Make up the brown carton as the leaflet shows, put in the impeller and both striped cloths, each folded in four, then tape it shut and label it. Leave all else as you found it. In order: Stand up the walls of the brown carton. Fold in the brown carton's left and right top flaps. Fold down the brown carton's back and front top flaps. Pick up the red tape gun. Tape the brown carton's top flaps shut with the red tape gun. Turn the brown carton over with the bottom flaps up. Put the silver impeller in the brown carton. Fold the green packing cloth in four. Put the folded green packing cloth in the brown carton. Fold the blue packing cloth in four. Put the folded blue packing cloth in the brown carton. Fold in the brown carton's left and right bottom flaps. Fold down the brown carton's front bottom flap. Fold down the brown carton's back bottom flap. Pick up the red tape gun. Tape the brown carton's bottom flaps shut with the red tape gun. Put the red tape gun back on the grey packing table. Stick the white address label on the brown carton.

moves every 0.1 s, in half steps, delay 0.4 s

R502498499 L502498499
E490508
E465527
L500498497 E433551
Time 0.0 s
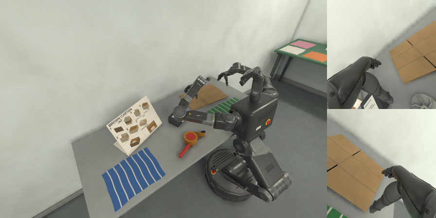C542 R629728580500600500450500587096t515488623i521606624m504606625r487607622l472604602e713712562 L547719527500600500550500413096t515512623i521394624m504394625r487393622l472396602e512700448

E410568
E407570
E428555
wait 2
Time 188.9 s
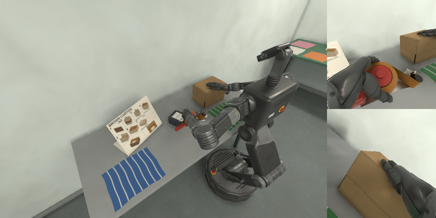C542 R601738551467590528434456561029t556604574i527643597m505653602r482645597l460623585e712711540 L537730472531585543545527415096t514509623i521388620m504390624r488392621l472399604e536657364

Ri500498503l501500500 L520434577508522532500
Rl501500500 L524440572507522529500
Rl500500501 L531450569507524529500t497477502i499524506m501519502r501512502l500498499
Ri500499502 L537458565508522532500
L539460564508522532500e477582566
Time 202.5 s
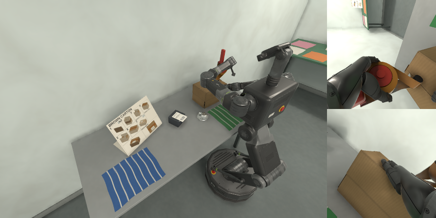C542 R602738552466590528434456561029t556604574i527643597m504654602r482645597l460623585e711710540 L625695584455566561414487450096t514507623i522388620m505390625r488392622l472394601e565663495

Rr500496504
Ri500498502m499494505 L504502502t501475502i498524506
L508502506
L514500508
Rm499493507 L516500509
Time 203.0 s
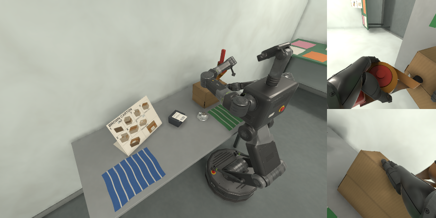C542 R602738552466590528434456561029t556604574i527644597m504654602r482645597l460623585e711710540 L625695584455566560414487450096t513508623i522388620m505390625r488392622l472394601e566663495

Rr500496505 L516500507
L515500507t502475502m500519502r500513503
L516500507
Rr500496504 L516500507
Rr500497503 L516500507
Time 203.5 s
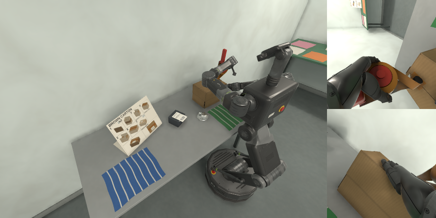C542 R601738552466590528434456561029t556604574i527643597m504653601r482645597l460623585e711710540 L628695586454566560414486450096t513508623i522389620m505390625r488392622l472394601e569663496

L516500507
Rm499493508r500496504 L516500509
L515500507t503475502i497524506
L509500504
Rm499495506
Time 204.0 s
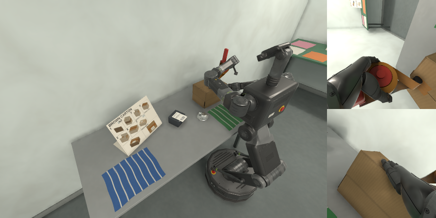C542 R601738552466590528434456561029t556604574i527643597m504653602r482645597l460623585e711710540 L631695588454566560414486450096t513508623i522389620m504390625r488392622l472394601e573663498

hold
hold
R502500496
R502490496
R500482496
R501480492i499500500
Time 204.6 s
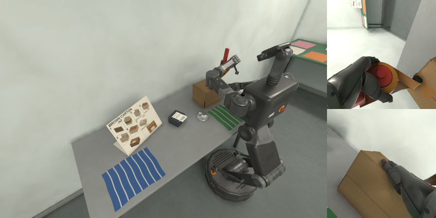C542 R602738552466590528434456561029t556604574i527643597m504654602r482645597l460623585e711710540 L634695589454566560414486450096t515509623i521388621m504390625r487393622l472394601e576663499

R507482479i500501499m500496504r499498502
R515490467i500502498m500500499r500502498
R519496458m501504495r500504496
R521498459m500505494
R521498459e511504494
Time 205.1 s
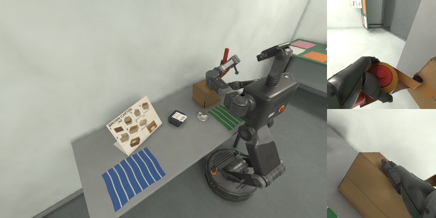C542 R602735551468591526433459562026t556604574i526642599m504650606r483641601l460623585e711709541 L634695589454566560414486451096t515509623i521388620m504390625r487393622l472394601e576663499

R517500462
R512508473
R504518486
R500524496
R498522499
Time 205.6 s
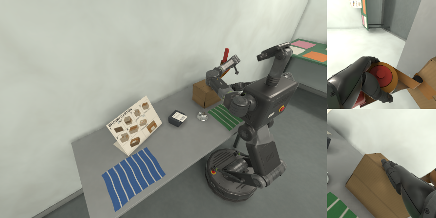C542 R606734543468591526433459562029t556604574i526644597m504653602r482645597l460623585e713711540 L634695589454566560414486451096t515509623i521388621m504390625r487393622l472394601e576663499

R499516497m500499502
Rm501499502
Rr500498503 Lt500475502i499524506
Ri501498502m501497504r500497503
Ri501497503r501496504
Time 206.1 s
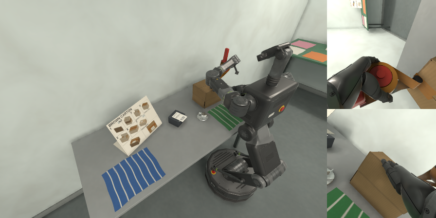C542 R608738540468591526434458562030t556604574i526645596m504654600r482646596l460623585e714713538 L634695589454566560414486451096t515509623i521388621m504390625r487393622l472394601e576663499

Rl501499501 L494502495
Rm501496504 L483502490
Ri500497503r500497504l501498501 L472500483
Rm500496504l500498502 L467500481502500495500e461502489
Ri500497504m500496505r500496505 L467500481e458502486
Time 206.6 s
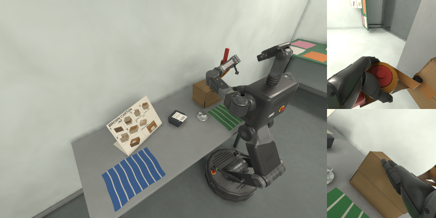C542 R608738540467590527434457562031t556604574i527645595m504655600r482646595l460624584e715713537 L634695589455566560414486451096t515509623i521388621m504390625r487393622l472394601e576663499

Rl500499501 L466502483e461502485
Ri500497504m500496505l500498502 L468502483502498496500
Rr500496504l500498503 L468502483
Rr500496504l500498503 L469502482502500496500
Rl500498502 L467502481502500496500
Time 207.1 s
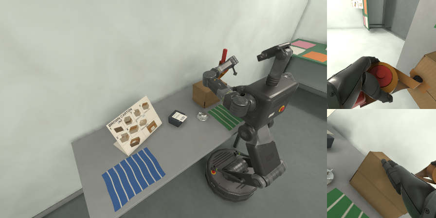C542 R608738540467590528434457562030t556604574i527644596m504654601r482646596l460623585e715714537 L629695586456566561414488451096t515509623i521388620m504390625r487393622l472394601e569663496

Rl500499501 L467502481
L469502482502500496500
Rm501496504r500496504 L469500482502500496500
L469500482
L467500481502498495500
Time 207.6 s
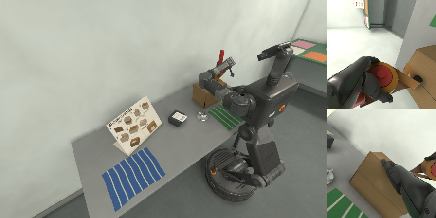C542 R608738540466590528434456561029t556604574i527643597m504654602r482645597l460622586e715713537 L622695582457566562414490450096t515509623i521388620m504390625r487393622l472394601e561664493

Rr500496505l500500501 L467500481503498493500
Rr500495505 L465500480504500491500
Rr500496505 L465500480505500489500
Rl500500499 L465502480505500489500
Rl501500500 L465502480505500489500
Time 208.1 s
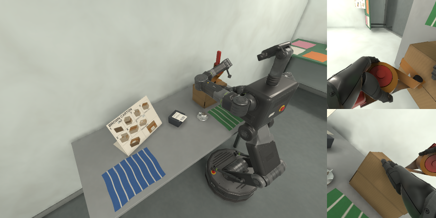C542 R608738540466590528434456561029t556604574i527643597m504654602r482645597l460622586e715713537 L615694578458566562414492450096t515509623i521388620m504390625r487393622l472394601e553665489

Rm501496505l500501499 L465502480504500491500t498475502i499525506r502512502
Ri500497502l500499500 L464502482506500492500
Rl500499500 L464504482506500492500e463512466
L464502482505500489500
Ri500496504m500496504r501496504l500499501 L465502480504498491500
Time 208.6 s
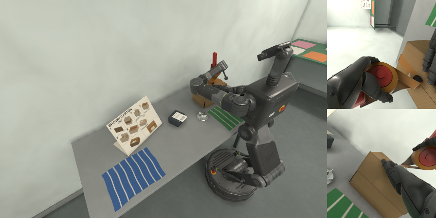C542 R608738540466590528434456561029t556604574i527643597m504654602r482645597l460623585e715713537 L608693574463566565413500450096t515509623i521388620m504390625r487393622l472394601e545668483

Ri500497503l500500501 L465502480504498491500
Ri500497503 L465504480504500491500
Ri500497503m501496504 L465504480504500491500
Rr500496505 L465504480505500489500
Ri500498503l500500499 L467504481507500490500
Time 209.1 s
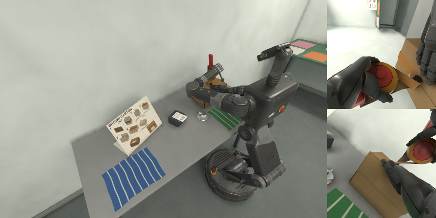C542 R608738540466590528434456561029t556604574i527643597m504654602r482645597l460623585e715713537 L600693570467566568414508450096t514509623i521388620m504390625r487393622l472394601e537670475

L464506482507500490500
Ri500497504m500495505r500497504 L466506483505500489500
Rr501496504l500500501 L466508483505498489500
Ri500498503r501494506l500500501 L466508483505500489500
Rm501495506 L466510483505500489500
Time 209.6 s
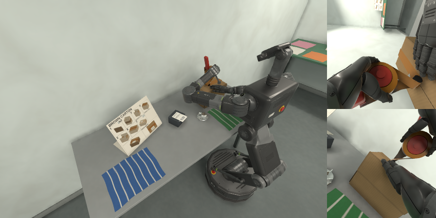C542 R608738540466590528434456562029t556604574i527643597m504653602r482645597l460623585e715713537 L593692565472565571415517451096t514509623i520388620m504390625r487393622l472394601e530674466

Rm501496505r500496504 L466510483505500489500
Ri500498502m501495506 L466510483505498489500
Ri500499501m501495505 L466510483505498489500
L466510483504500491500
Ri500498502r501496504 L466512483504500491500
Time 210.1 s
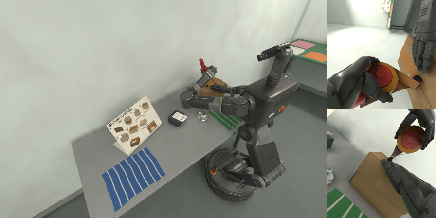C542 R608738540466590528434456561029t556604574i527643597m504653602r482645598l460623585e715713537 L586692561478563574417528452096t514508623i520388620m503390625r487393622l472394601e525677457

L466512483504500491500
L468512483504500491500
L473510488501500492500
L484510493
Ri500499502 L492510499
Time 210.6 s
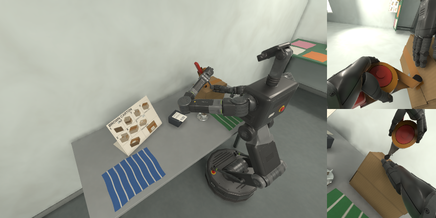C542 R608738540466590528434456561029t556604574i527643597m504653602r482645597l460623585e715713537 L579692557484561578420538454096t515509623i520388620m503390625r487393622l472394601e521680447

hold
Ri500499501
Rl500501499 L496510500
Ri500498502r501496505l500499500 L487512494501498498500t496475502i501525506m503518502
Ri500499500m501495506l500499500 L478512490502498495500
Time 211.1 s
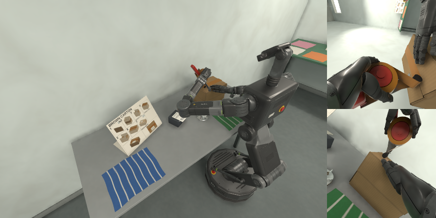C542 R608738540466590528434456562029t556604574i527644597m504653602r482645597l460623585e715713537 L575692555489559580422545456096t516509623i520388620m503390625r487393622l472394601e519681441

L473514486504498491500
R501512498m500496505 L471514487504500491500
Ri500500499 L471516487502500490500
Ri500500499 L469516486501500492500
Ri500500499m501497504r500496504 L471516487501500492500
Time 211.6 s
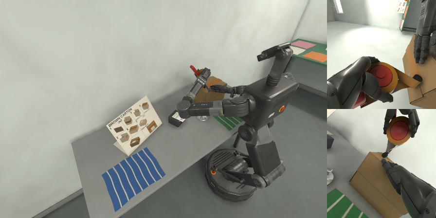C542 R608737540466590528434456561029t556604574i527643598m504653602r482645598l460622585e715713537 L573692554490558581424548456096t516509623i520388620m503390625r487393622l472394601e519683439

Ri501500498m501496504 L471516487503498493500
Ri501500498m501495506 L473516488503498493500t495475502
Ri501501497m501494506r501496503 L473516486501500492500
Ri501502496m501495505 L473516488501500492500
Ri501503495m501494506 L473516488501500494500
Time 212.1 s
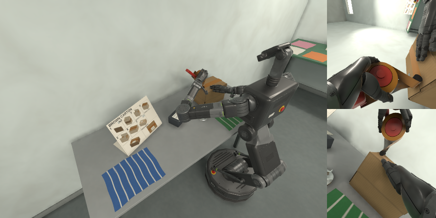C542 R608737539466590528434456561029t556604574i526643598m504653602r482645598l460622585e715713537 L567693550496554584429557460096t516509623i520388620m504390625r487393622l472394601e517683431

Ri501503494m501497503r500498503 L476516489501498494500
Ri501503493m501496504r500498503 L480514491500498496500
Ri501503493l500499501 L484514493499498497500
Ri500501498r501496505l500499501 L485514493499500497500t494475502
Ri499498503m501495506r501495506 L485514493499500497500
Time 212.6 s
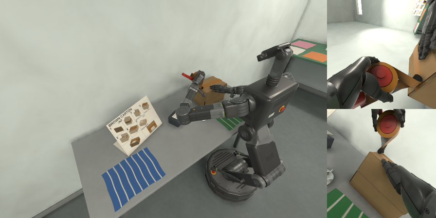C542 R608738539466590528434456561029t556604574i527644597m504654602r482644597l460622585e715713537 L561694547501549587434566463096t516509623i520388620m504390625r487393622l472394601e516681425

Ri499496506l500500501 L487514494499500497500
Rm501494506 L485516495499498497500
L485516495499498497500
L486516496498500499500
Ri500499502 L493514497498500499500
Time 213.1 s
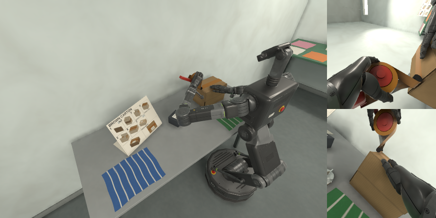C542 R608738539467590528434457562031t556604574i527647592m504654601r482646597l460623585e715713537 L558695545504546589439572466096t516509623i520388620m504390625r487393622l472394601e516681422

Rm501494506 L496506498501500498500
Rm501494507 L497504497502500496500
L495502496503500497500
L495504496503500497500
Rr501495505 L496504498503500497500
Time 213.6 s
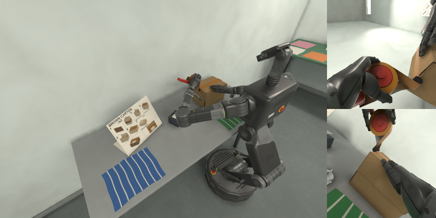C542 R608738539467590528434456562029t556604574i527644596m504653601r482645597l460623585e715713537 L554698543505545589442574466096t513510623i522389621m505391625r488393622l472394601e516681419

L498506499
L498506499501500498500
L500508500t497474502i498523505
L501508498
L501508498
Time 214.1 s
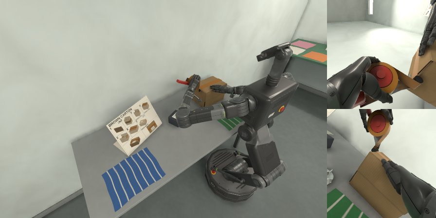C542 R608738540466590528434456562029t556604574i527644596m504653602r482645597l460623585e715713537 L553700542506543590444576468096t514510623i522389621m505391625r488393622l472394601e516682419

L501510498501500498500
L500512500
L502514501
Rm502494506r501496505 L502514501
hold
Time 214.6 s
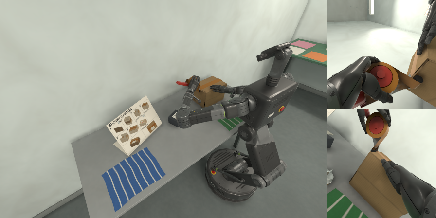C542 R608738540466590528434456562029t556604574i527644597m504653602r482645597l460623585e715713537 L552702542506542590445577468096t515510623i521390621m505391625r488393622l472394601e517683419

L502502501
hold
hold
Rr501496504
hold
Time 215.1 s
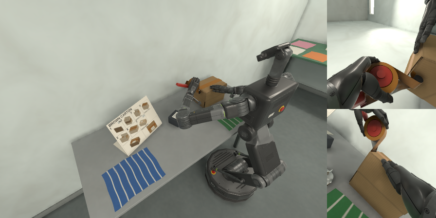C542 R608738540466590528434456562029t556604574i527644597m504653602r482645598l460623585e715713537 L552706542507542590446577468096t515510623i521390621m505391625r488393622l472394601e517685419

L505496502
Ri500498502r501496505
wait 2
L506500505t498474502r500511502
Rr501495505 L510506507
Rm501495506 L511512505
Rr501496504 L509514504
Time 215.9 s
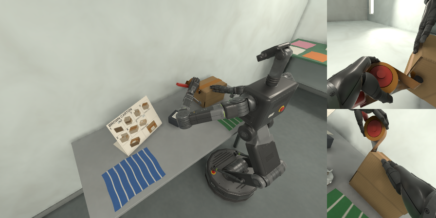C542 R608738540466590528435456562029t556604574i527643597m504653602r482645598l460623585e715713537 L552706542506542590445577468096t515510623i521390621m505391625r488393622l472394601e517685419

L507516503503502499500
Ri499499501 L507518503
Rm502495505 L507520503
Rr501496504 L507518503t501474502m500518501
L507510503
